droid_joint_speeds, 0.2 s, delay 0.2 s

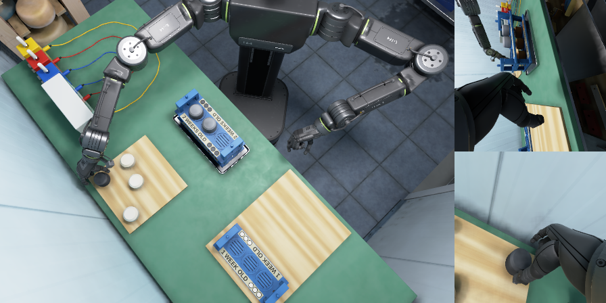R joints 91 46 -113 41 84 -44 55, 683 -515 67, 12 11 -99, 69 -72 0, 48, tips 13 -2 105, 13 80 105, 5 36 62, -9 34 55, -18 33 50. L joints 104 73 -119 131 68 -25 -36, 465 181 98, 64 1 -77, 0 100 1, 30, tips 12 -10 105, 13 -68 105, 5 -36 63, -8 -34 55, -18 -33 50. Torso joints 667. Base. Camera 798 -28 1123, -27 -4 -96, -18 98 1

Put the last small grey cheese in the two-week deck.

[-0.05, 0.02, 0.02, 0.01, 0.01, 0.06, 0.00, 0.49, 0.000, 0.021, 0.000, 0.000, -0.028, 0.000, 0.000, 0.000, 0.000, 0.000, 0.000, 0.000, 0.000, 0.000, 0.000, 0.00, 0.00, 0.00, 0.00, 0.00, 0.00, 0.00, 0.62, 0.000, 0.000, 0.000, 0.000, 0.000, 0.000, 0.000, 0.000, 0.000, 0.000, 0.000, 0.000, 0.000, 0.000, 0.000, 0.000, 0.000, 0.000, 0.00]
